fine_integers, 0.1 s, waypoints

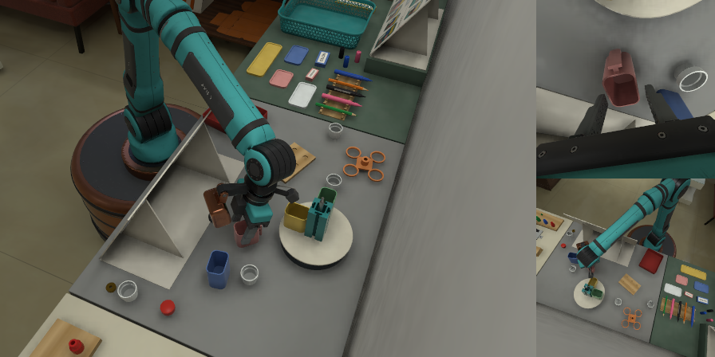R 694 -263 57, -17 -24 -96, 84 -55 0, 57. Base. Camera 1049 -690 932, -35 52 -78, 81 58 3
69354,-26326,5746,26174,14182,-3984,5704,0,0,0

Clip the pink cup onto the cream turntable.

69398,-26258,5571,26169,14180,-3970,5704,-6,41,2
